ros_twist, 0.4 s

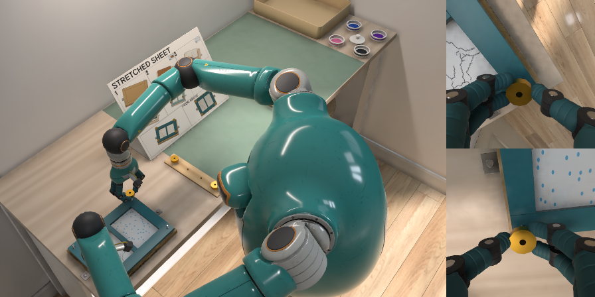R 488 -116 865, 0 0 -100, 62 78 0, 17, tips 0 -17 145, 12 16 146, -12 18 145. L 482 158 864, 0 1 -100, -30 95 1, 17, tips 0 18 145, 12 -15 147, -12 -18 147. Base. Camera 102 682 1990, 8 -66 -74, -100 -10 -2

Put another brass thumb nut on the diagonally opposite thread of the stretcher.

right_twist: {linear: {x: 0.003, y: -0.003, z: -0.016}, angular: {x: 0.00, y: 0.00, z: 0.00}}
right_gripper: {position: 0.002}
right_thumb: {thumb_x: 0.000, thumb_y: 0.000, thumb_z: 0.000}
right_index: {index_x: 0.000, index_y: 0.000, index_z: 0.000}
right_middle: {middle_x: 0.000, middle_y: 0.000, middle_z: 0.000}
left_twist: {linear: {x: 0.000, y: 0.002, z: -0.015}, angular: {x: 0.00, y: 0.00, z: 0.00}}
left_gripper: {position: 0.002}
left_thumb: {thumb_x: 0.000, thumb_y: 0.000, thumb_z: 0.000}
left_index: {index_x: 0.000, index_y: 0.000, index_z: 0.000}
left_middle: {middle_x: 0.000, middle_y: 0.000, middle_z: 0.000}
cmd_vel: {linear: {x: 0.000, y: 0.000}, angular: {z: 0.000}}
